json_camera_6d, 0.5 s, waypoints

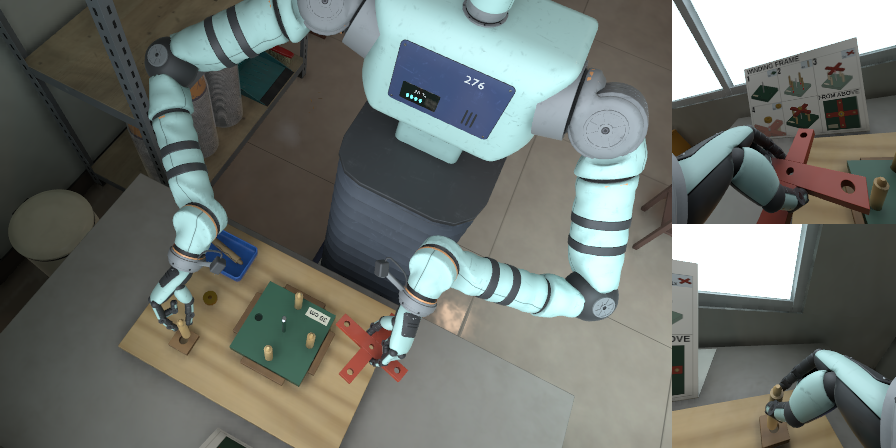R -288 183 897, 17 85 49, -90 34 -28, 5, tips 13 25 104, 13 50 105, 6 37 58. L 66 222 875, -55 42 72, -7 -89 45, 25, tips 12 -13 104, 12 -63 106, 5 -37 56. Base. Camera 1041, 10 -46 -88
{"right": {"position": [-0.288, 0.183, 0.897], "rotation": [0.411, 0.393, -0.822, -0.896, 0.343, -0.283], "gripper": 0.005, "thumb": [0.013, 0.025, 0.104], "index": [0.013, 0.050, 0.105], "middle": [0.006, 0.037, 0.058]}, "left": {"position": [0.066, 0.222, 0.875], "rotation": [-0.831, -0.197, -0.520, -0.074, -0.887, 0.455], "gripper": 0.025, "thumb": [0.012, -0.013, 0.104], "index": [0.012, -0.063, 0.106], "middle": [0.005, -0.037, 0.056]}, "base": [0.000, 0.000, 0.000]}

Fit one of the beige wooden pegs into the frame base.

{"right": {"position": [-0.182, 0.155, 0.915], "rotation": [0.497, 0.355, -0.792, -0.834, 0.448, -0.322], "gripper": 0.000, "thumb": [0.013, 0.029, 0.103], "index": [0.014, 0.046, 0.104], "middle": [0.006, 0.037, 0.058]}, "left": {"position": [0.066, 0.221, 0.875], "rotation": [-0.831, -0.197, -0.520, -0.074, -0.887, 0.455], "gripper": 0.010, "thumb": [0.012, -0.017, 0.104], "index": [0.013, -0.059, 0.105], "middle": [0.005, -0.037, 0.056]}, "base": [0.000, 0.000, 0.000]}
